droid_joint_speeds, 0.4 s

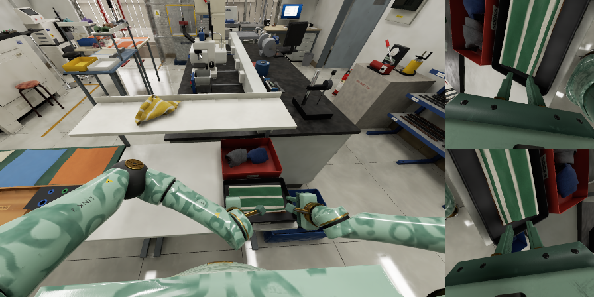R joints 36 71 -90 125 13 -57 19, 334 -289 94, 57 10 -81, 82 -4 57, 28. L joints 65 -1 -119 101 53 -101 64, 333 -58 95, 58 -8 -81, -82 -2 -58, 29. Torso joints 451. Base. Head -3 48. Camera 112 -4 687, 67 -3 -74, -5 -100 0

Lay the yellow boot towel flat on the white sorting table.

[0.28, 0.15, 0.02, 0.16, 0.73, 0.01, -0.44, 0.70, 0.17, 0.14, 0.18, 0.22, 0.28, 0.11, -0.18, 0.71, 0.000, 0.000, 0.000, 0.000, 0.00, 0.00]
